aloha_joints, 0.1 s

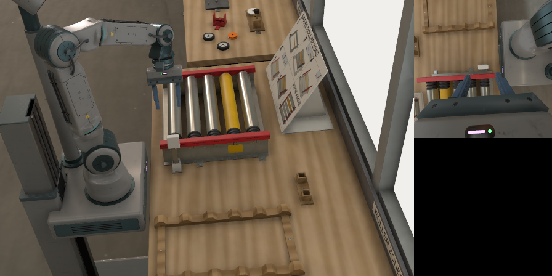R joints -13 -11 27 125 -11 78 132, 279 138 268, 1 -35 -94, -100 -2 0, 58. Torso joints 514. Base. Camera 392 -1305 1367, 0 75 -66, 100 -6 -7
[-0.235, -0.192, 0.479, 2.186, -0.195, 1.357, 2.308, 0.52, 0.514, 0.000, 0.000, 0.000]

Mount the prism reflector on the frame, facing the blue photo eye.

done
